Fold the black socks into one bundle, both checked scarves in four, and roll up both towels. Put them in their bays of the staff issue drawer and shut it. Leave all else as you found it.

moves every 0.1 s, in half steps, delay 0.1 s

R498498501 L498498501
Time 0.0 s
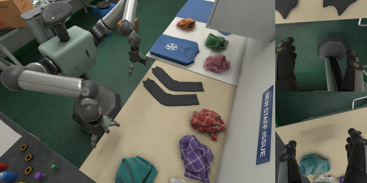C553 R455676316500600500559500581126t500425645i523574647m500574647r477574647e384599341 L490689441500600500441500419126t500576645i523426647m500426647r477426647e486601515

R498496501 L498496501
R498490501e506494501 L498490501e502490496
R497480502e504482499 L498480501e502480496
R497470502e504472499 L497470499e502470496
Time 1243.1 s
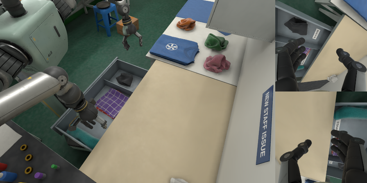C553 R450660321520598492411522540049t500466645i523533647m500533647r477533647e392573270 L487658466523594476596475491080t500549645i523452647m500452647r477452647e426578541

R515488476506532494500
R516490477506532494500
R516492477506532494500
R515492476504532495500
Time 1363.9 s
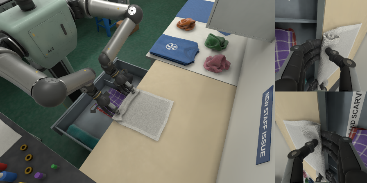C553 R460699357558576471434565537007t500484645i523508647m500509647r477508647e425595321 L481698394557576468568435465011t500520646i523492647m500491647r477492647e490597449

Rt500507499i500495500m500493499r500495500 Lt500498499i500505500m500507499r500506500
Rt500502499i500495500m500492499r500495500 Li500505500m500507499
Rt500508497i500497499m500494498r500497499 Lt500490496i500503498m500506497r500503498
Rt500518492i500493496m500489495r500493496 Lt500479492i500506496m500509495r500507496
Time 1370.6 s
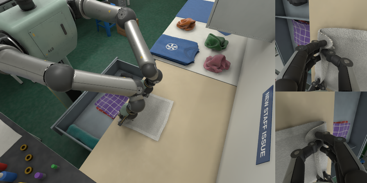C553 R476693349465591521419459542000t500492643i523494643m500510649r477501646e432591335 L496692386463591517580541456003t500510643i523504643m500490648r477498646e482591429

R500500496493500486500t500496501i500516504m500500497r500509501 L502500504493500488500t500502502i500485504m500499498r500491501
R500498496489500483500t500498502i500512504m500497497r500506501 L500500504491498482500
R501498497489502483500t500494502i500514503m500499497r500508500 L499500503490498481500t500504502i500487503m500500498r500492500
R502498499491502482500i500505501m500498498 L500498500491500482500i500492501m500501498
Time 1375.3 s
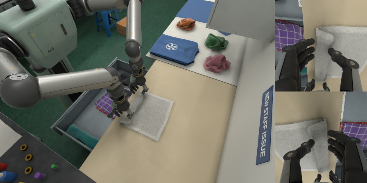C553 R475686349504600500412504547032t500474645i523525647m500524647r477525647e416580312 L495686387502600496588496453033t500526645i523475647m500476647r477475647e491580456

R477496512503500505500 L475496513503500505500
R475496513503500505500 L475496513503500505500
R482498509503500505500 L482498509503500505500
R491498505
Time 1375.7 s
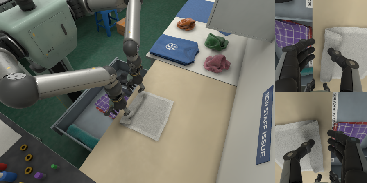C553 R470686352500600502412499547032t500474645i523524647m500524647r477525647e416579311 L490685390498600498588501453032t500526645i523476647m500476647r477476647e491579458

hold
L498498501
hold
R502502499 L502502499
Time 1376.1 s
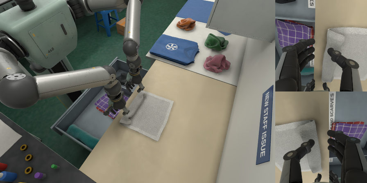C553 R469685352499600503412497547032t500474645i523524647m500524647r477525647e416579311 L489685390497600499588502453032t500526645i523476647m500476647r477476647e491579458

R505508497 L505508497
R506512495 L509512495
R506512495 L511512494
R507512496 L508510494
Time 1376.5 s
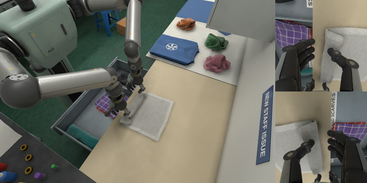C553 R470688352499600503412497547032t500474645i523524647m500524647r477525647e416580312 L491687389497600499588502453032t500526645i523476647m500476647r477476647e491580457

R505512497 L507510496
R505512497 L507512496
R507510496 L509512495
R505510497 L507510496
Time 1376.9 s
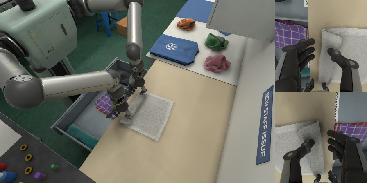C553 R472690351499600503412497547032t500474645i523524647m500524647r477525647e418582312 L493690388497600499588502453032t500526645i523476647m500476647r477476647e491582455

R500508500 L502508499
R497508499 L498506501
R497506499 L498506501
R498508501 L498508501
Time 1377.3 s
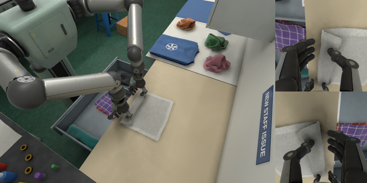C553 R473693350499600503412498547032t500474645i523524647m500524647r477525647e418583313 L494692388497600499588502453032t500525645i523476647m500476647r477476647e491584454

R498508501 L498510501
R498508501 L498508501
R498508501 L498508501
R498510501 L496510502t500501501
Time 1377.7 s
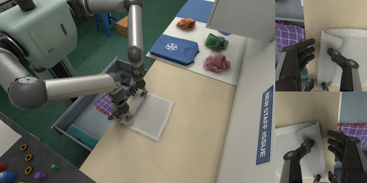C553 R473694350499600503412498547032t500474645i523524647m500524647r477525647e418585313 L494693388497600499588502453031t500525644i523476647m500476647r477476647e491585454

R498510501 L496512502
R493508504 L493512504
R489508506 L489510506t500502501
R486506507 L484510508
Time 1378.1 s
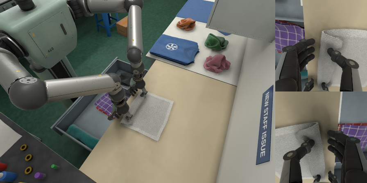C553 R473695351500600503412499547033t500474645i523524647m500524647r477525647e419585313 L494694388498600498588501453032t500526645i523476647m500476647r477476647e491585454

R484506508 L482510509
R482506509t500503500 L482510509
R481506508t500504500 L481510510t500497501
R481506508 L481510510t500495500
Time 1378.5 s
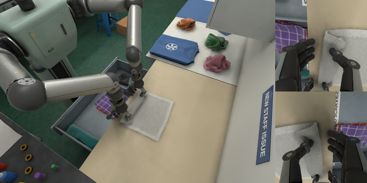C553 R470695352500600503412499547035t500471645i523524647m500524647r477525647e418585312 L492694389499600498588500453037t500530646i523476647m500476647r477476647e491585455

R481506508t500505500 L481510510t500493500
R482506509t500506500 L480510513t500492499
R484506508t500506499 L481510512t500491499
R481506508t500506499 L481510512t500490499
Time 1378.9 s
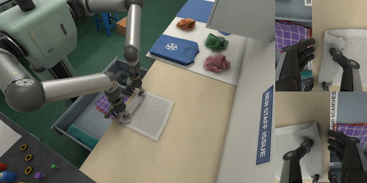C553 R468695353500600502412499547034t500472645i523524647m500524647r477525647e417585311 L489694390499600497588500453037t500530646i523476647m500476647r477476647e492585456

R481508508t500506499 L481510512t500490499
R481506508 L481510512t500491498
R481506508 L481510512t500492498
R482506509t500505499 L485506510
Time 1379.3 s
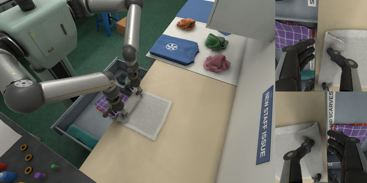C553 R465695354500600503412499547032t500474645i523524647m500524647r477525647e416585311 L486695392498600498588501453030t500523645i523476647m500476647r477476647e492586457

R482506509501500502500 L485504510
R482506509 L485504510t500498500
R481506508 L484502508t500499500
R481506508 L484500508t500501500
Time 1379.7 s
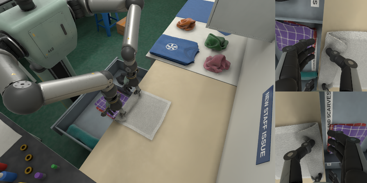C553 R463695356501600503412499547031t500475645i523524647m500524647r477525647e416585310 L484695393497600498588502453028t500521644i523476647m500476647r477476647e492586458

R481506508 L484502508
R483506507 L486502507t500502501e500496500
R481506508t500503500e500498500 L486502507t500502501
R481504508 L486500507
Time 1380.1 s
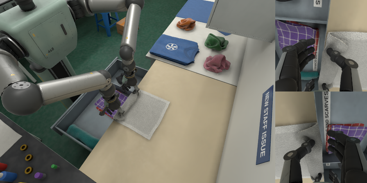C553 R461695357501600503412499547031t500475645i523524647m500524647r477525647e415585309 L481695394497600498588502453030t500524645i523476647m500476647r477476647e492585459

R482504509 L485500510t500501500
R486506507 L490502507
Rt500503500 L495502503t500501500
hold
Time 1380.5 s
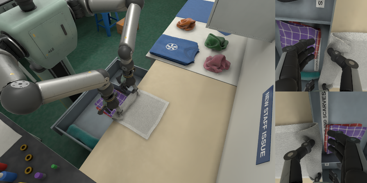C553 R458695358500600502412499547032t500475645i523524647m500524647r477525647e415584309 L479695396497600499588502453032t500525645i523476647m500476647r477476647e492585460

hold
hold
Rt500502500
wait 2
L498492501
L500486500
L500484500
L500484500
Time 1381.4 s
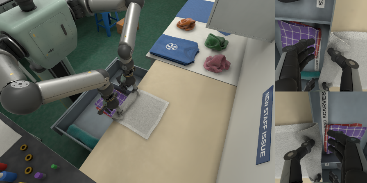C553 R458695358500600502412499547032t500475645i523524647m500524647r477525647e415584309 L479694396497600499588502453032t500526645i523476647m500476647r477476647e492585460

L500484500
L502484499
L504488495
L508494494
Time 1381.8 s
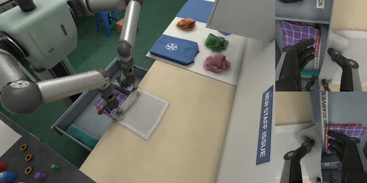C553 R458695358500600502412499547032t500475645i523524647m500524647r477525647e415584309 L480690395497600499588502453032t500526645i523476647m500476647r477476647e492583461

Rt500502499 L511498494
L511500494
L509500495
L509500495
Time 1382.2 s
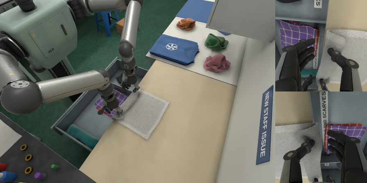C553 R458695358500600503412499547032t500475645i523524647m500524647r477525647e415584309 L482690394497600499588502453032t500526645i523476647m500476647r477476647e492583460

L505504497
L500508500
Rt500502500 L498508501
L498508501
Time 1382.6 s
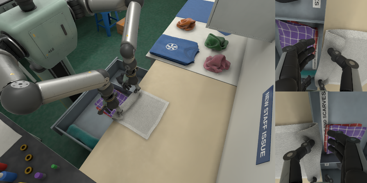C553 R458695358500600503412499547032t500475644i523524647m500524647r477525647e415584309 L483692394497600499588503453032t500526645i523476647m500476647r477476647e492583459

L497510499
L497510499
Rt500502501 L498510501
L498508501
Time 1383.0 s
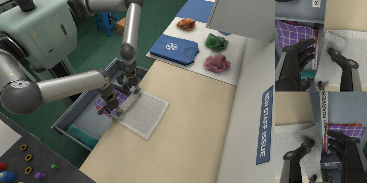C553 R458695358500600503412499547032t500474645i523524647m500524647r477525647e415584309 L483694393497600499588502453032t500526645i523476647m500476647r477476647e492585458

L498510501
L498510501
L493508504
L489508506
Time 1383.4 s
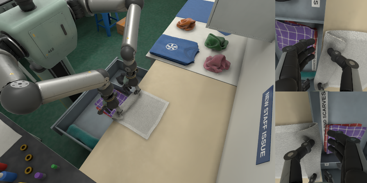C553 R458695358500600502412499547032t500474645i523524647m500524647r477525647e415584309 L483695393497600498588502453031t500525645i523476647m500476647r477476647e492586458

L486508507
L484506508
L484506508
Rt500502499 L484508508t500497500
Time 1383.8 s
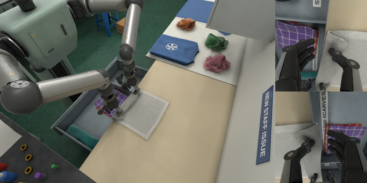C553 R458695358500600502412499547032t500474645i523524647m500524647r477525647e415584309 L482695394498600498588501453035t500528645i523476647m500476647r477476647e492586459

L485508510t500496500
L485506510t500495500
hold
Rt500501500 Lt500494500
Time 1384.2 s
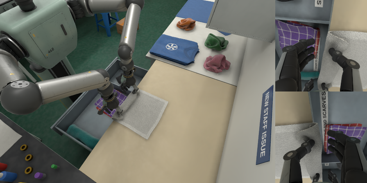C553 R458695358500600503412499547032t500475645i523524647m500524647r477525647e415584309 L480695395498600498588501453035t500529645i523476647m500476647r477476647e492586460

Lt500494500
Lt500493499
L494508505
L492508506
L490506507
L490506507t500495499
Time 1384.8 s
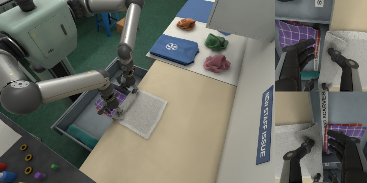C553 R458695358500600503412499547032t500474645i523524647m500524647r477525647e415584309 L479695395498600498588501453032t500526645i523476647m500476647r477476647e492586460

L490506507t500495499
L490506507
L491504505
L493504504
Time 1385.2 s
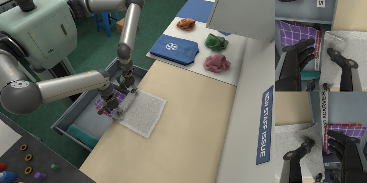C553 R458695358500600503412499547032t500474645i523524647m500524647r477525647e415584309 L478695396498600498588501453030t500524645i523476647m500476647r477476647e492586460

Lt500498500
hold
Rt500502501 Lt500500501
R494506501501500502500 L497504504500500500500t500501500e499496494
R492508502496500493500 L497506504495500491500e500496500
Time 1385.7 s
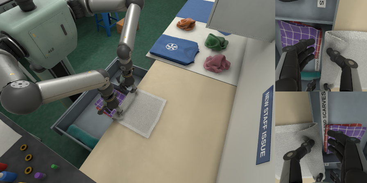C553 R458695358500600503412499547032t500474645i523524647m500524647r477525647e415584309 L478695396497600498588502453029t500523645i523476647m500476647r477476647e492586460

R492510502492500484500t500501500i500501500 L497508504491500482500t500502500i500499500r500499500
R491510505490500481500 L496508502489500479500t500503501
R491512505489500479500m500501500r500501500 L496508502489500479500t500504501m500499500
R491512505489500479500t500500499i500501500 L498508501489498479500t500505501
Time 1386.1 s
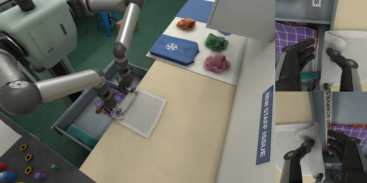C553 R458696358513599496413514547032t500474645i523524647m500524647r477525647e415584309 L477696396510599491587487453029t500523644i523476647m500476647r477476647e492585461

R493510504490500481500t500500499 L498508501489498479500t500506502
R493510504490500481500t500499500i500501500m500501500r500501500 L498508501489500479500t500507502i500499500m500499500r500499500
R493510504490500481500i500501500m500501500 L501508502489500479500t500507502
R496508505490500481500 L501508502490500481500t500507501
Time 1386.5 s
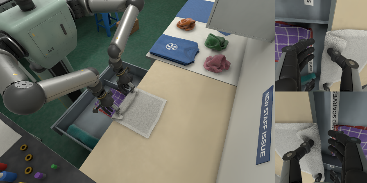C553 R457698359529595488416531545035t500473645i523525647m500525647r477526647e416586310 L477697396526595483584469456033t500525645i523475647m500475647r477475647e492587461

R499508503490500481500 L500508500490500481500
R498508501490500481500 L500508500490498481500
R498508501490500481500 L500508500491498478500
R498508501488502481500 L500508500491500478500
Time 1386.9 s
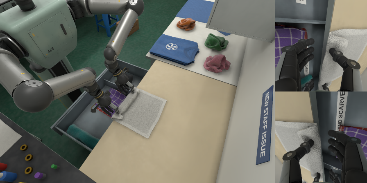C553 R457699359542588481422546543035t500473645i523526647m500526647r477526647e419589313 L478699396540589476579454459038t500530645i523474647m500475647r477474647e492590458

R499508503490502481500t500502501i500498500m500498500r500498500 L500506500490500481500t500499500i500502500m500502500r500502500
R501506502492500484500t500502500 L500504500491500487500i500501500m500501500r500501500
R503502501494500489500t500506498i500496499m500497499r500496499 L502500499494500489500t500494499i500503499m500503499r500503499e495506482
R503502501496500493500t500503500i500498500m500498500 L502500499495500491500t500498500i500502500m500502500r500502500
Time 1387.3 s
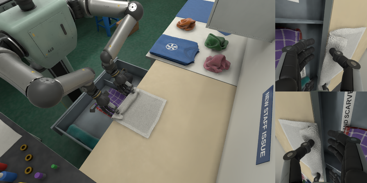C553 R457700358553581474429559539033t500474645i523524647m500524647r477524647e424593319 L479700396550581470572442463037t500530645i523476647m500476647r477475647e491594452

R502502499496500493500t500504499i500498499r500497499 L501500497495500491500t500495500i500504500m500504500r500504500
R502502499495500491500t500500501i500499500r500499500 L502500499495498491500t500495500
R503502501495500491500t500503500i500496500m500496500r500497500e513508520 L502498499495500491500t500495500i500504500m500504500r500504500
R503500501t500503501m500495500r500496501 L502498499t500495500i500503500m500503500r500503500
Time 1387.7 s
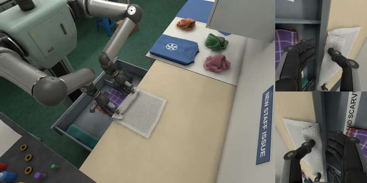C553 R458700358558577472433564538029t500476644i523522646m500523647r477522646e426595322 L479700396556576468568436466029t500526645i523479647m500479647r477479647e490596449

R502496499i500496500m500495500 L502496499t500495500i500504500m500504500r500504500
R502496499t500504500i500496500m500495500r500496500 Lt500495500i500504500m500504500r500504500
R502496499501500502500t500504500i500496500m500495500r500495500 L501496497501500502500t500495500i500505500m500505500r500505500
R504496498502500504500t500504500i500496500m500496500r500495500 L502494499502500504500t500494500i500504500m500504500r500504500
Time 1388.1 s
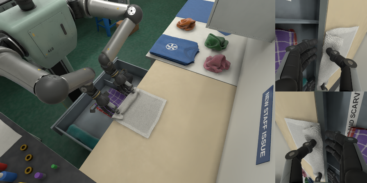C553 R459699358559576471434565537020t500479645i523517646m500517647r477517647e427595324 L480699395557576467567435466021t500522645i523483647m500483647r477483647e490596448

R504496498t500504500i500496500m500495500r500495500 L502494499t500494500i500505500m500505500r500505500
R504496498502500504500t500504500i500496500m500496500r500496500 L499496498502500504500t500494500
R502496499t500504501i500496501 L500496500t500497499i500501499m500501499r500501499
R500496500501500502500 L500496500501500502500t500492497i500504499m500504499r500504499
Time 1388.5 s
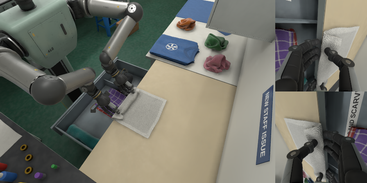C553 R460698357557577472432563538013t500483645i523513646m500513647r477512647e425593322 L481698395555577468569437465011t500517646i523488647m500488647r477488647e491594450

Rt500503500i500499500 Lt500497499i500501500m500501500r500501500
Rt500510496i500495498m500493498r500493498
Rt500517492i500491496m500489496r500489496 Lt500494498i500502499m500502499r500502499
Rm500489496 Lt500489496i500505498m500505498r500505498
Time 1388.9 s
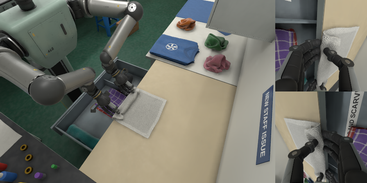C553 R460698357557578472432563538010t500484645i523510646m500512647r477509646e425592321 L481698395554578468569437465008t500515645i523489646m500489647r477489646e491594451

Rt500522489i500490496m500486495r500490496 Lt500482492i500508497m500509497r500508497
Rt500522488m500485494 Lt500479489i500510496m500511496r500510496
Lt500480489i500509496m500512495
Rt500522489i500493497 Lm500513495r500507497
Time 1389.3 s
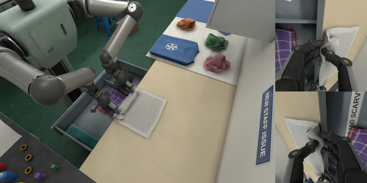C553 R460698357557578472432563538007t500486644i523505644m500512647r477503644e425592321 L481698395554578468569437465002t500509643i523497643m500489646r477496644e491594451

Rr500494497
hold
Li500503499
R497498499 L498496501
R497492499 L498490501
R498488501499500498500 L500488500499498498500m500514495
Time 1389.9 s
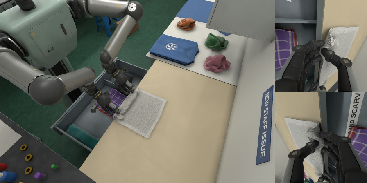C553 R460698357557578472432563538007t500487644i523505644m500512647r477503644e425592321 L481697395554578468569437465001t500508643i523500643m500489646r477497644e491594451

R498486501 L500486500
R498486501499500498500 L497488499499500498500
R499488498 L498488501t500482490r500505498
R501490497502500504500 L500488500504500503500i500503499
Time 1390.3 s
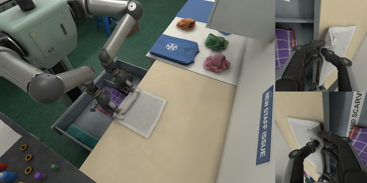C553 R460695357557577472433564538007t500488644i523505644m500512647r477503644e425590322 L481695395555577468569436465001t500508643i523500642m500489647r477498643e491592450

R503488496507500512500 L502488499508500511500t500482490m500515494
R503486496509500518500 L504488498510500519500r500505498
R504486495510500519500 L505488497511500521500t500482490
R504490495511500521500 L506488499510500519500
